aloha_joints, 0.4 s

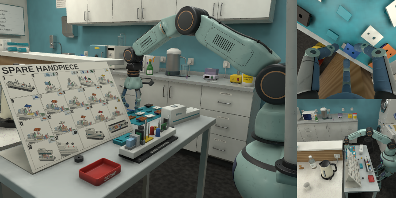R joints 10 47 65 -4 58 -102, 619 -127 37, 3 -8 -100, -8 99 -9, 42, tips 0 -29 147, 25 14 147, -25 15 147. Torso joints 278. Base. Camera -75 800 327, 53 -82 -22, -83 -55 4
[0.168, 0.818, 1.141, -0.066, 1.010, -1.780, 0.30, 0.000, -0.029, 0.147, 0.025, 0.014, 0.147, -0.025, 0.015, 0.147, 0.278, 0.000, 0.000, 0.000]

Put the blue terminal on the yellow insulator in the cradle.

[0.162, 0.834, 1.145, -0.068, 0.989, -1.772, 0.30, 0.000, -0.029, 0.147, 0.025, 0.015, 0.147, -0.026, 0.015, 0.147, 0.278, 0.000, 0.000, 0.000]
